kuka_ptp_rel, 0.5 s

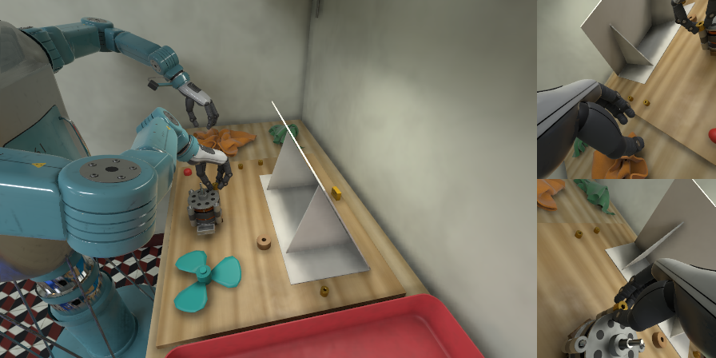R joints 84 15 -98 107 38 -76 83, 453 34 112, -1 0 -100, 95 32 0, 8, tips 15 33 124, 24 56 126, 6 57 125. L joints 103 84 -109 128 65 -46 30, 427 312 167, 0 0 -100, -92 39 0, 32, tips 15 -23 124, 24 -71 125, 6 -70 125. Torso joints 318. Base. Camera 482 -544 547, 16 79 -60, 98 -20 1

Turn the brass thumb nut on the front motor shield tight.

R: PTP_REL {A1 -4.47, A2 -19.21, A3 5.32, A4 -22.56, A5 7.46, A6 -34.05, A7 44.04}
R: GRIP(0.0)
L: PTP_REL {A1 0.07, A2 0.02, A3 0.06, A4 0.09, A5 0.03, A6 -0.12, A7 0.03}
L: GRIP(32.3)
